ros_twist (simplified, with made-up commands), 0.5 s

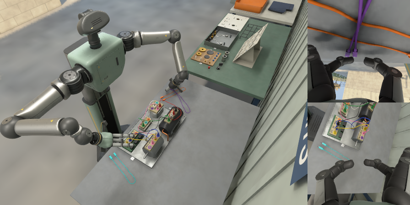R 431 -321 325, 24 52 -82, 81 36 47, 22, tips 0 -20 129, 23 103 129, 0 19 131, -23 102 129. L 301 457 11, -47 20 -86, -27 -96 -8, 22, tips 0 21 129, 23 -101 131, 0 -19 131, -23 -101 130. Base. Camera 905 -640 1247, -38 54 -75, 84 55 -4

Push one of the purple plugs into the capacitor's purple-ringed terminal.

right_twist: {linear: {x: 0.000, y: -0.001, z: 0.000}, angular: {x: 0.00, y: 0.00, z: 0.00}}
right_gripper: {position: 0.022}
right_thumb: {thumb_x: 0.000, thumb_y: 0.000, thumb_z: 0.000}
right_index: {index_x: 0.000, index_y: 0.000, index_z: 0.000}
right_middle: {middle_x: 0.000, middle_y: 0.000, middle_z: 0.000}
right_ring: {ring_x: 0.000, ring_y: 0.000, ring_z: 0.000}
left_twist: {linear: {x: -0.004, y: -0.006, z: -0.020}, angular: {x: 0.00, y: 0.00, z: 0.04}}
left_gripper: {position: 0.022}
left_thumb: {thumb_x: 0.000, thumb_y: 0.000, thumb_z: 0.000}
left_index: {index_x: 0.000, index_y: 0.000, index_z: 0.000}
left_middle: {middle_x: 0.000, middle_y: 0.000, middle_z: 0.000}
left_ring: {ring_x: 0.000, ring_y: 0.000, ring_z: 0.000}
cmd_vel: {linear: {x: 0.000, y: 0.000}, angular: {z: 0.000}}
